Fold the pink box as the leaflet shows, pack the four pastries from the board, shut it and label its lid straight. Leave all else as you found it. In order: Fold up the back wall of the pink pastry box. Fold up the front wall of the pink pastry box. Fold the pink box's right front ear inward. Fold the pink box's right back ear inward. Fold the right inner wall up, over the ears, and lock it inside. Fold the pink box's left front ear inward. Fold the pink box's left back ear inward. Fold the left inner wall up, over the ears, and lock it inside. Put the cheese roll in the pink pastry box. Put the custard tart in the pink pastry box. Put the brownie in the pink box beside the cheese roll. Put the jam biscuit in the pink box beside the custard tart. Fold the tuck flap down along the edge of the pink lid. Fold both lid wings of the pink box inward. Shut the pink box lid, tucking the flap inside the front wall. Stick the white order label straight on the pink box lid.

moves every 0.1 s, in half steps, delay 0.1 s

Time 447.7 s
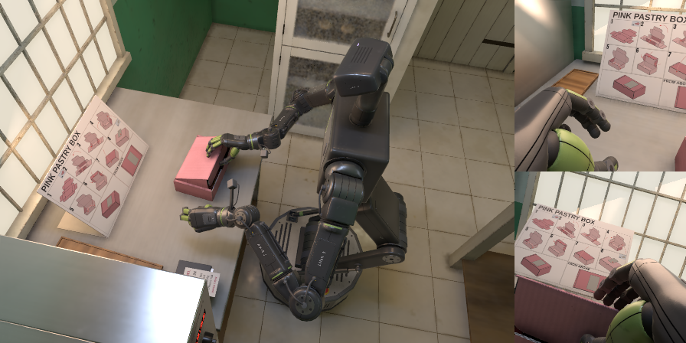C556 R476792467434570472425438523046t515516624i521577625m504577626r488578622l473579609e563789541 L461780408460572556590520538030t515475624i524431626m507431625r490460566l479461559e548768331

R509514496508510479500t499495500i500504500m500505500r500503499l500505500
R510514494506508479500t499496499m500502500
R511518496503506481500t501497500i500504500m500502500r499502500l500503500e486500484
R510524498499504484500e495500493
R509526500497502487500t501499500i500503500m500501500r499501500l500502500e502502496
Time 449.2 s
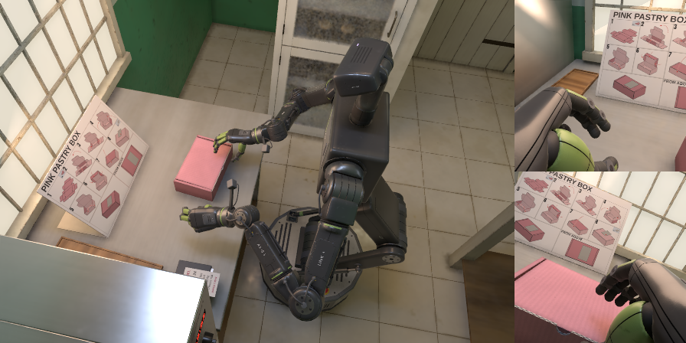C556 R485788476452585479413456522054t515512624i521582625m504581625r488581622l473583609e561782549 L461780408460572556590520538030t515475624i524431626m507431625r490460566l479461559e548768331

R484484554517472493500t500504500i500495500m500495500r500495500l500496500
R478492547517470493500t500504500i500495500m500495500r500494500l500496500
R476494546517470493500i500495500m500495500r500495500l500496500
R478496547517470493500t500503500i500495500m500495500r500494500l500496500
R480496548518470491500t500503500i500495500m500495500r500494500l500496500
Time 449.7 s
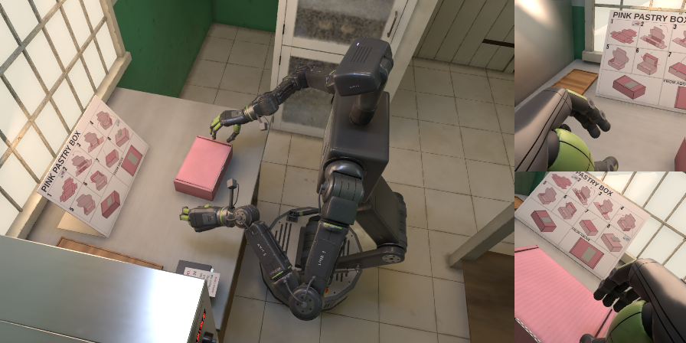C556 R479785491463591483408462490040t515518624i521574625m504574625r488573622l473577609e563765565 L461781408460572556590520539030t515475624i524431626m507431625r490460566l479461559e549768331

R478496547518470491500t500504500i500495500m500495500r500494500l500496500
R479496545515470492500t500504500i500495500m500495500r500494500l500496500
R479496545515470492500t500504500i500495500m500495500r500494500l499496500
R479496545517470493500t500504500i500495500m500495500r500494500l499496500e490448515
R480496544517468493500t500504500i500495500m500495500r500494500l500495500e485456508
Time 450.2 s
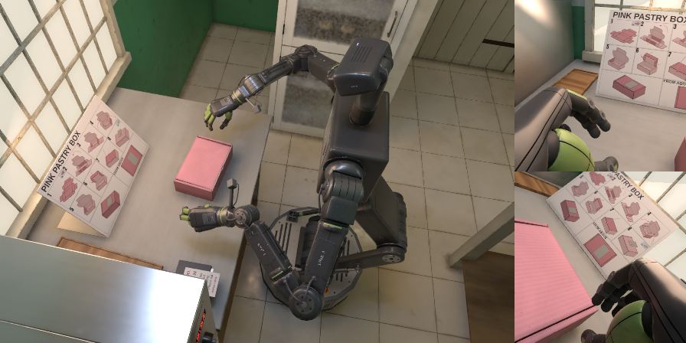C556 R473785504475596489413473459027t515524624i521566625m504566625r488564622l472571609e562750571 L461781408460572556590520539030t515475624i524431626m507431625r490460566l479461559e548768331

R478496543518468491500t500504500i500495500m500495500r500494499l500495500
R484496532514476494500t500504500i500495500m500495500r500494499l500495500
R495496515t500504500i500495500m500495500r500494500l500495500
Rt500504500i500494500m500495500l500494500
Rt500504500i500494500m500495500r500496500l500494500
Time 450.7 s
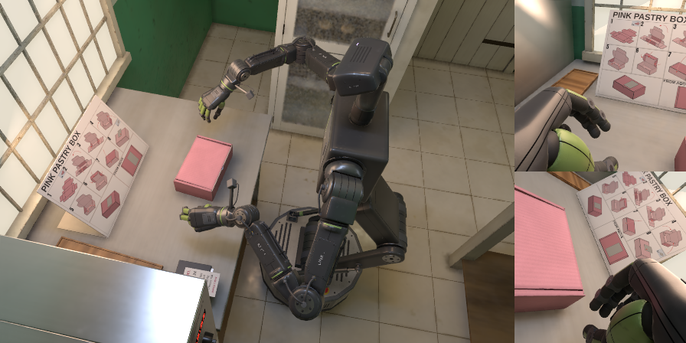C556 R469785512481598496422483440013t515529624i521558626m504558625r488554622l472563609e560745571 L461780408460572556590520539030t515475624i524431626m507431625r490460566l479461559e548768331

Rt500505500i500494500m500495500l500494500
Rt499505500i500495500m500495500l500494500
Rt499505500r500499500l500495500
Rt500505500 B495501500
Rt500505500 B482503499
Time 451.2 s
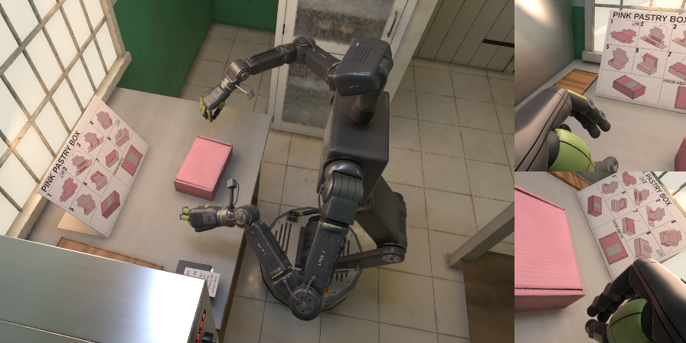C556 R469785512481598496422483440000t515536624i521551626m504551626r488551622l472554609e560746571 L461781408460573556590520538030t515475624i524431626m507431625r490460566l479461559e549768331

Rt500505500 B467505498
Rt500503500 L513492496499500502500 B459505498
Rt501511496i500493497m500497498 B460505498
Rt502519492i499489495m500495497 B471504499
Rt503524489i499486494m500494497 B487502500
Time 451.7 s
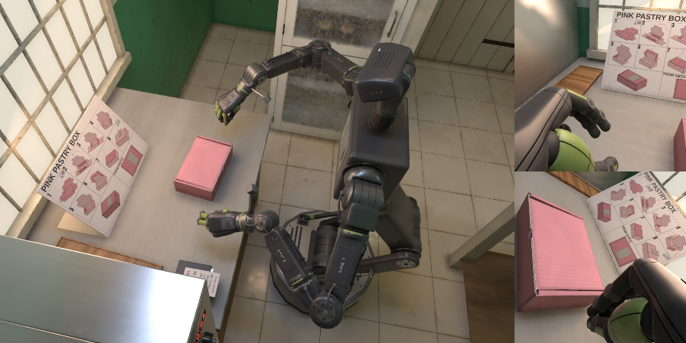C556 R489784507480598497422482440000t515542624i521551626m504550625r488551622l472553609e579746565 L480779403459572556590521538030t515475624i524431626m507431625r490460566l479461559e566768325

Rt503516493i499490496m500496498
Rt501506498i499495498m500499500
Rt500499500i499498499m500500501
hold
Ri500498499m500500499
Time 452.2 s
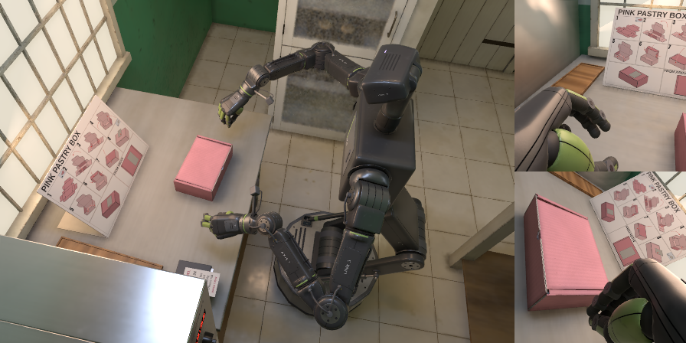C556 R487786507482598496422483440000t514542624i522551626m504550625r488551622l472553609e579746565 L478781403460573556590520538030t515475624i524431626m507431625r490460566l479461559e566768325

Rm500499499
hold
hold
hold
R465498511 L518502478488506510500
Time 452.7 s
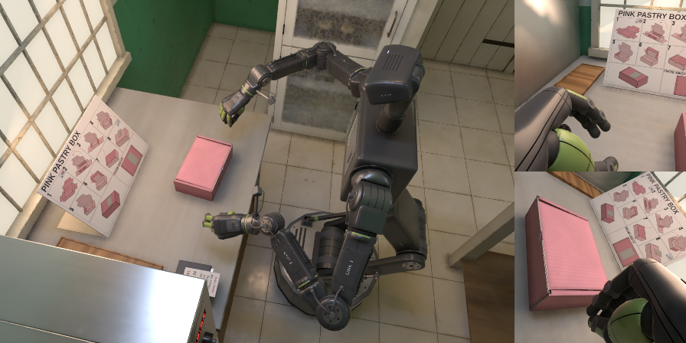C556 R488785506481598496422483440000t514542624i522551625m504549625r488551622l472553609e579746565 L479781403460573556590521538030t515475624i524431626m507431625r490460566l479461559e566768325

R430496523500498500500i499497499 L535504453478512520500
R423496524 L539506450478516522500
R428498522t501502499 L536506455479514519500
R449496517 L535506462479514519500e557460475
R479496510 L535506462478514518500e571488489
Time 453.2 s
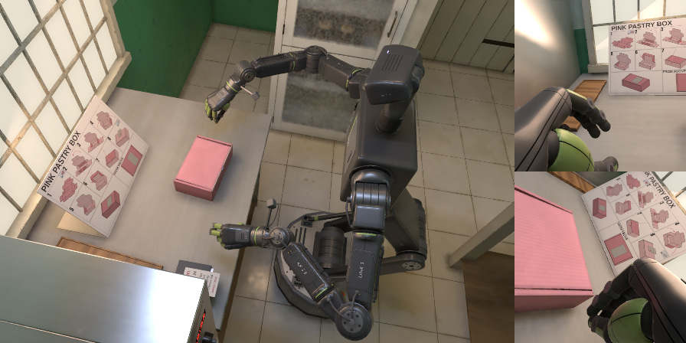C556 R471785512482598496422483440000t514541623i521551625m504549625r488551622l472553609e567746557 L487782391453575547588541522030t515475624i524431626m507431625r490460566l479461559e582753314

R500498504501500503500 L537506458478514518500
L540506453478514520500
L540508448475516523500
L538510447475516523500
L536512447475514523500
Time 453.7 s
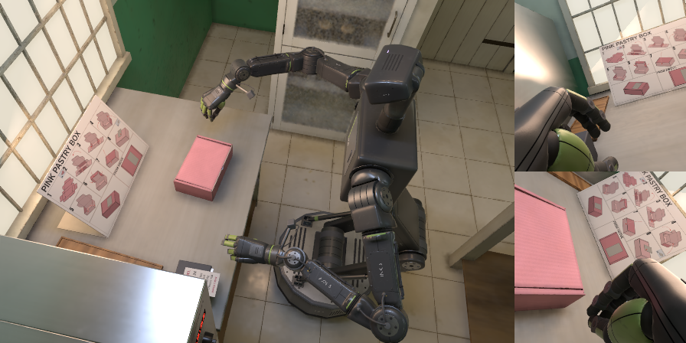C556 R469785513481598496422483439000t514541623i521551625m504549625r488551622l472553609e567746557 L497784379444574538579561498030t515475624i524431626m507431625r490460566l479461559e606754315

L533514443475512523500
L524520436476506526500
Rt501503500 L501532427482496527500
L477542426489486526500
R500498500 L456546433497476523500
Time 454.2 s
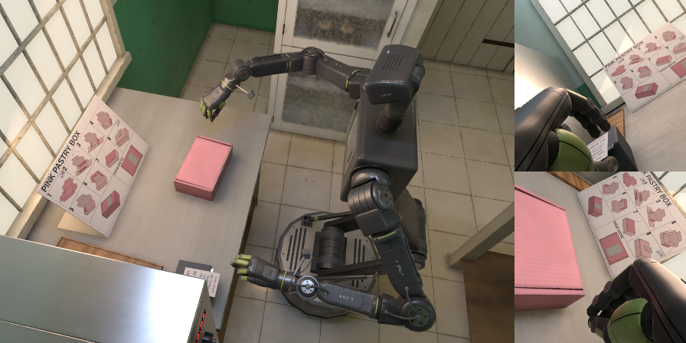C556 R470785512481598496422483439000t514541624i521551625m504549625r488551622l472553609e567747557 L500791359429566524563575481030t515475624i524431626m507431625r490460566l479461559e622771331

Rt501503499 L448542447503474517500
L469522473503486508500
L493504492501496503500
hold
hold
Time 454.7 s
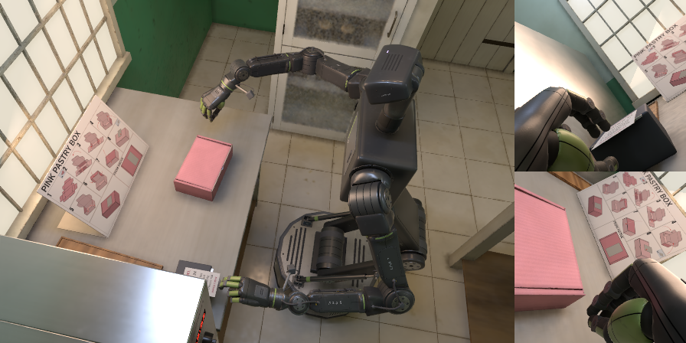C556 R469785512481598496422483440000t515542624i521551625m504549625r488551622l472553609e566746557 L491798350419557514556582490030t515475624i524431626m507431625r490460566l479461559e619784341

hold
L487498504
L474500507
L470502507
L472500506
